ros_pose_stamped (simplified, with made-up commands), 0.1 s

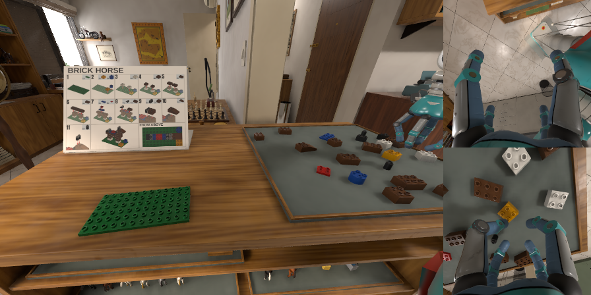R 166 -727 907, 1 0 -100, -99 17 -1, 43, tips 0 -28 123, 28 0 123, 0 28 123, -28 0 123. L 305 327 1307, 0 0 -100, 0 -100 0, 126, tips 0 73 123, 73 0 123, 0 -73 123, -73 0 123. Base. Head -35 28. Camera 151 -53 1099, 72 -51 -46, -58 -82 0
right_pose: {position: {x: 0.1657, y: -0.7269, z: 0.9066}, orientation: {x: -0.643, y: 0.765, z: -0.002, w: 0.005}}
right_gripper: {position: 0.0432}
right_thumb: {thumb_x: 0.0000, thumb_y: -0.0283, thumb_z: 0.1233}
right_index: {index_x: 0.0282, index_y: 0.0000, index_z: 0.1234}
right_middle: {middle_x: 0.0000, middle_y: 0.0283, middle_z: 0.1233}
right_ring: {ring_x: -0.0282, ring_y: 0.0000, ring_z: 0.1233}
left_pose: {position: {x: 0.3048, y: 0.3265, z: 1.3071}, orientation: {x: 1.000, y: 0.000, z: -0.002, w: 0.002}}
left_gripper: {position: 0.1261}
left_thumb: {thumb_x: 0.0000, thumb_y: 0.0727, thumb_z: 0.1231}
left_index: {index_x: 0.0728, index_y: 0.0000, index_z: 0.1231}
left_middle: {middle_x: 0.0000, middle_y: -0.0728, middle_z: 0.1231}
left_ring: {ring_x: -0.0728, ring_y: 0.0000, ring_z: 0.1231}
base: {forward: 0.0000, left: 0.0000, turn_left: 0.000}
head: {pan: -0.615, tilt: 0.480}

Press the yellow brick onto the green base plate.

right_pose: {position: {x: 0.1860, y: -0.7302, z: 0.9034}, orientation: {x: -0.641, y: 0.767, z: -0.002, w: 0.005}}
right_gripper: {position: 0.0429}
right_thumb: {thumb_x: 0.0000, thumb_y: -0.0278, thumb_z: 0.1230}
right_index: {index_x: 0.0279, index_y: 0.0000, index_z: 0.1234}
right_middle: {middle_x: 0.0000, middle_y: 0.0279, middle_z: 0.1234}
right_ring: {ring_x: -0.0279, ring_y: 0.0000, ring_z: 0.1234}
left_pose: {position: {x: 0.3045, y: 0.3265, z: 1.3072}, orientation: {x: 1.000, y: 0.000, z: -0.003, w: 0.002}}
base: {forward: 0.0000, left: 0.0000, turn_left: 0.001}
head: {pan: -0.614, tilt: 0.481}
